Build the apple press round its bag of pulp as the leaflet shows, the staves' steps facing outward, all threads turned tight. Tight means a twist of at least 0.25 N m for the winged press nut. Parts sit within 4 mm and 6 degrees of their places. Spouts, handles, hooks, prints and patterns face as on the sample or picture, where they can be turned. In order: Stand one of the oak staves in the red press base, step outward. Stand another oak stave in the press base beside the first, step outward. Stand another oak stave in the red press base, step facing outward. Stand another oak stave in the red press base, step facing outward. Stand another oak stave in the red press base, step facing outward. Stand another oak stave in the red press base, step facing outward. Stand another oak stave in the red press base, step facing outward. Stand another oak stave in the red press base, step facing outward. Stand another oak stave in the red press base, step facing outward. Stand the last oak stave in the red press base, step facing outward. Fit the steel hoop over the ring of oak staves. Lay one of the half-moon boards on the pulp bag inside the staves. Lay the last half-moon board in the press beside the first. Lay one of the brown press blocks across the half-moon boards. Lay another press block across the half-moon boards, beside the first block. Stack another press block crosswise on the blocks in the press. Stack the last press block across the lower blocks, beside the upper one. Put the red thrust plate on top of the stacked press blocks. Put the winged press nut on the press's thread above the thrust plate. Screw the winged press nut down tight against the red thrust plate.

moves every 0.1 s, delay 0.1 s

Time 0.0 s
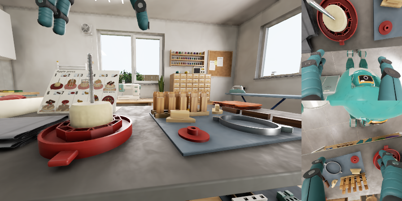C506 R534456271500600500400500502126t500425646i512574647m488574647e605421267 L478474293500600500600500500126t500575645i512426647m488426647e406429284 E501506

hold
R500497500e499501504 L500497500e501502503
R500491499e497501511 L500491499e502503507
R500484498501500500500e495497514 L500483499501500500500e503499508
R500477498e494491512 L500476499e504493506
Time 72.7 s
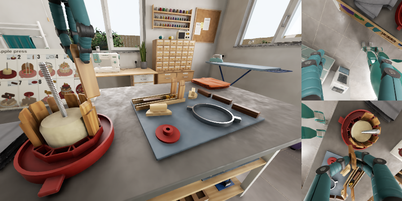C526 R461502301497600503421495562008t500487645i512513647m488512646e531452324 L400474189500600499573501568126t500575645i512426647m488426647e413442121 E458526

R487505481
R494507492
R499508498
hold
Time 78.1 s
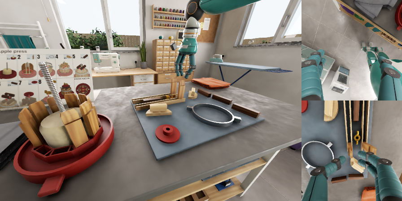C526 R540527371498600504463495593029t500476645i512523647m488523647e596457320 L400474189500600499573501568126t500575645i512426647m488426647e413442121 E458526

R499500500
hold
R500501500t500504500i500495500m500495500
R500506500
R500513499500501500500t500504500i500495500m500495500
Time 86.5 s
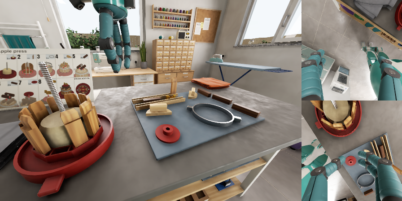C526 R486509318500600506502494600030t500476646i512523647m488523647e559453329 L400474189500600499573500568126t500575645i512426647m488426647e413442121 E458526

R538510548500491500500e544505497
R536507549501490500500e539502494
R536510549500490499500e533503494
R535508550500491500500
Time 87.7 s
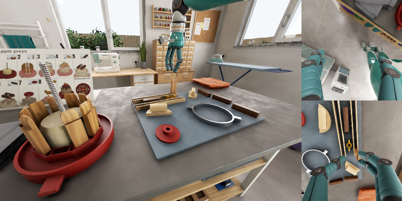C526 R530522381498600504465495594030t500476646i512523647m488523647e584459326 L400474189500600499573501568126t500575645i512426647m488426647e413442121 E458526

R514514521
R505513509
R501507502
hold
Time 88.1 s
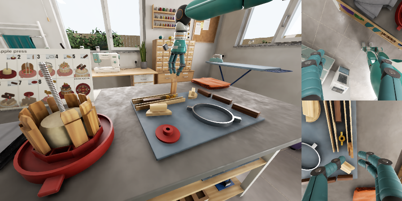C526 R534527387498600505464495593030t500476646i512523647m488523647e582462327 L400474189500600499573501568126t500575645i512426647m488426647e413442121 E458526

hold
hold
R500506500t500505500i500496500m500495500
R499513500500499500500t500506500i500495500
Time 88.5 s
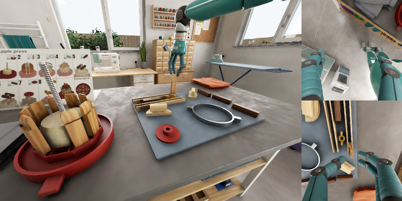C526 R534528387498600505464495593029t500476646i512523647m488522647e582462327 L400474189500600499573501568126t500575645i512426647m488426647e413442121 E458526

R499521500t500506500m500494500
R500524500t500506500i500495500m500494500
R500522500t500506500i500495500m500494500
R500516500t500506500i500495500m500494500
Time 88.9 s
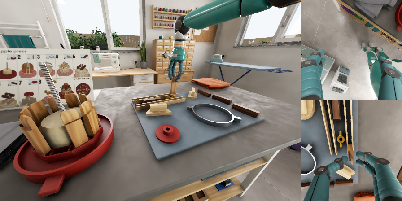C526 R534537387498600505464495593015t500484646i512517647m488515647e582466328 L400474189500600499573501568126t500575645i512426647m488426647e413442121 E458526

R500508500t500505500i500495500m500494500
Rt500501500i500495500m500499500
Rt500506498i500497499m500495498
Rt500514493i500491496m500490495
Rt500521489i500487494m500484493
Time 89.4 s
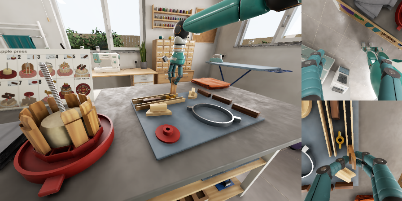C526 R534539387498600505464495593010t500486646i512514647m488513647e581467328 L400474189500600499573501568126t500575645i512426647m488426647e413442121 E458526

R500500500t500521489i500485493m500484493
R500494500
R499486499m500483493
R495478495t500520490
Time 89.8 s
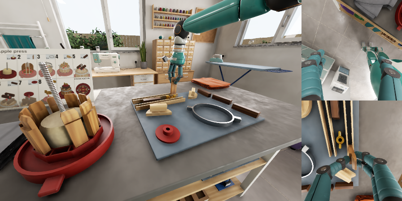C526 R534537387498600505463495593008t500488645i512513646m488513647e582466328 L400474189500600499573501568126t500575645i512426647m488426647e413442121 E458526

R490474489
R479475476e502484498
R468478464500501500500
R463480457
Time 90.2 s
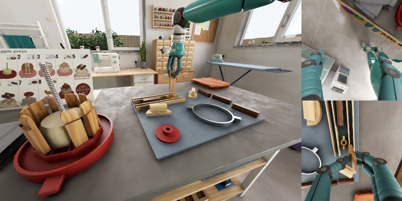C526 R527527380498600505464494593008t500488645i512513646m488513647e583460327 L400474189500600499573501568126t500575645i512426647m488426647e413442121 E458526

R460481454499501500500
R459483453499501500500
R459484454
R460484454499501501500e479493504
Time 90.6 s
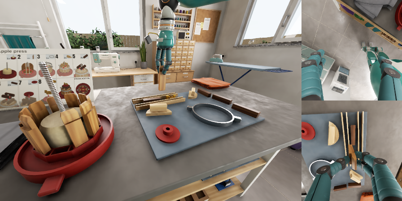C526 R510519360499600505465494594008t500488645i512513646m488513647e578458328 L400474189500600499573501568126t500575645i512426647m488426647e413442121 E458526

R459483454499502501500
R459483453
R459484453499501500500
R459483454500501500500
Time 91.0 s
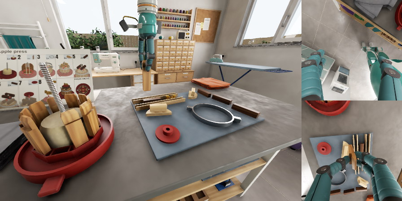C526 R490511337498600505467495594008t500488645i512513646m488513647e566456330 L400474189500600499573501568126t500575645i512426647m488426647e413442121 E458526

R460483454500501500500e458491500 L500500500
R460484453499501500500e456490498
R460484454499501500500e454491495
R459483454500501500500e451491491
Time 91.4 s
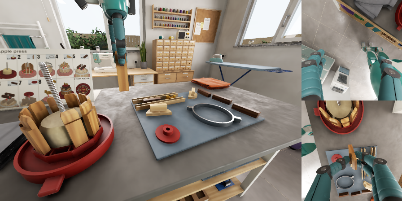C526 R475505320499600505468495595008t500488645i512513646m488513647e547452329 L400474189500600499573501568126t500575645i512426647m488426647e413442121 E458526

R459482454500501501500e451489486
R459486452499501500500
R461490454499501500500
R466501461
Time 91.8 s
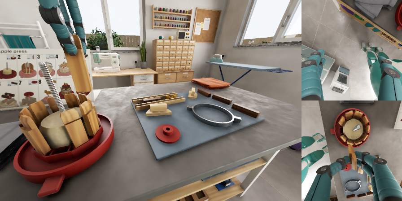C526 R458498300499600505470495595008t500488645i512513646m488513647e525448321 L400474189500600499573501568126t500575645i512426647m488426647e413442121 E458526

R473510470500501501500
R485515483
R495514494
R500510500
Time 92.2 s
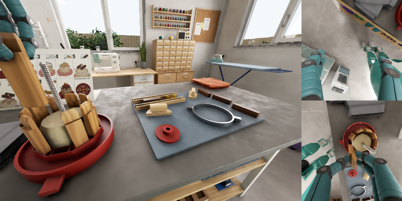C526 R448502289498600505471495596008t500488645i512513646m488513647e516451317 L400474189500600499573501568126t500575645i512426647m488426647e413442121 E458526

hold
hold
hold
R500505499501499500500
R500512499502499499500
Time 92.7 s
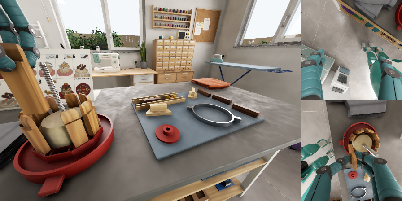C526 R448504289498600505471495596008t500488645i512513646m488513647e516451317 L400474189500600499573501568126t500575645i512426647m488426647e413442121 E458526

R500524499502499499500
R500533499502499500500e497513501
R500540499e497516502
R500540500
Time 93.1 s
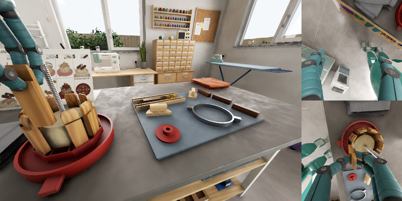C526 R448516288499600508469492595008t500488645i512513646m488513647e515457318 L400474189500600499573501568126t500575645i512426647m488426647e413442121 E458526

R500533500
R500522500
R500516500
R500514500
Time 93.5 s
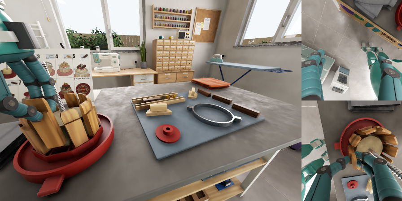C526 R448528288499600508469492595008t500488645i512513646m488513647e514463318 L400474189500600499573501568126t500575645i512426647m488426647e413442121 E458526

R500513500
R500513500
R500511500
R500509500
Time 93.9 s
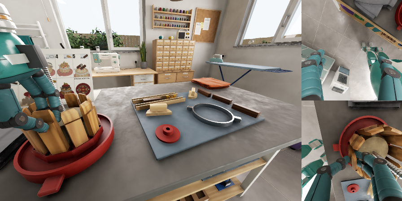C526 R448534288499600508469492595008t500488645i512513646m488513647e514466318 L400474189500600499573501568126t500575645i512426647m488426647e413442121 E458526

hold
hold
R500500501
hold
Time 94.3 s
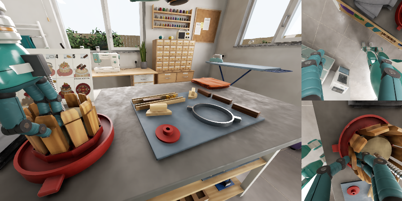C526 R448536288499600508469492595008t500488645i512513646m488513647e514467318 L400474189500600499573501568126t500575645i512426647m488426647e413442121 E458526

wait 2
Rt500510496i500492497m500491497
R500499500t500499500i500499500m500499500
Rt500498500i500501500m500501500
R500498500t500498500i500503500m500503500
R500494500t500497500i500504500m500504500
R500487500t500492500i500508500m500509500
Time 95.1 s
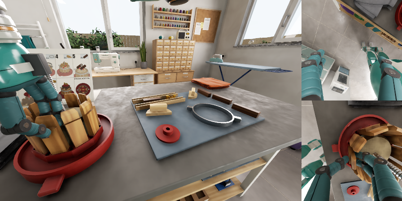C526 R448535288499600508469492595013t500485646i512515647m488515647e514466319 L400474189500600499573501568126t500575645i512426647m488426647e413442121 E458526

R500475500t500491500
R501462500t500494500
R507452502500499499500e507471500
R514449505500499498500t500499500
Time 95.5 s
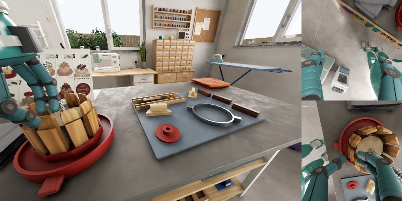C526 R449522289498600508469492595029t500477646i512522647m488523647e516458319 L400474189500600499573501568126t500575645i512426647m488426647e413442121 E458526

R528460511500499497500
R541477518500499496500
R549496522500499496500
R553509523500499496500
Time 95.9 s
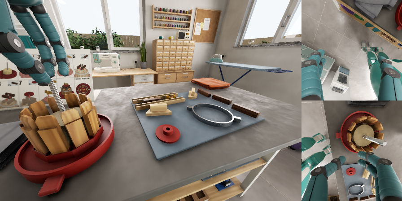C526 R462508294502600508467493594030t500476646i512523647m488523647e530452324 L400474189500600499573500568126t500575645i512426647m488426647e413442121 E458526

R553517523500498495500e548504514
R553518523501498495500e549503511
R553518522501499495500e549504507
R553519522500499495500e550505504
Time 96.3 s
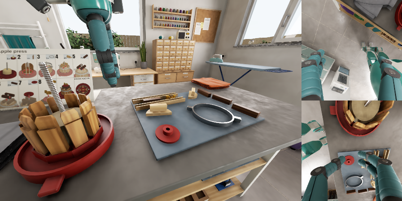C526 R486515304508599509464494593030t500476646i512523647m488523647e551454329 L400474189500600499573500568126t500575645i512426647m488426647e413442121 E458526

R553518523500498496500
R554520523500498495500
R553518523501499495500
R553518523501499495500
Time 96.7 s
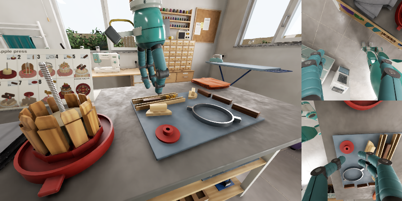C526 R509523314515598509462497592030t500476646i512523647m488523647e574455328 L400474189500600499573500568126t500575645i512426647m488426647e413442121 E458526

R553518523501498496500
R553519523501498496500
R553519523501499495500
R553518523501499495500
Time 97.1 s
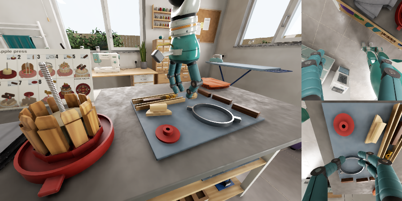C526 R532531324520597511460498591030t500476646i512523647m488523647e594455321 L400474189500600499573500568126t500575645i512426647m488426647e413442121 E458526

R553519523501499496500
R552520522500499497500
R546521519500499497500
R536520515
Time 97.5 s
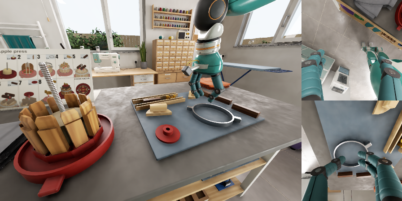C526 R555540334525596512458500591030t500476646i512523647m488523647e607452312 L400474189500600499573500568126t500575645i512426647m488426647e413442121 E458526

R521518509
R508514504
R502508501
hold
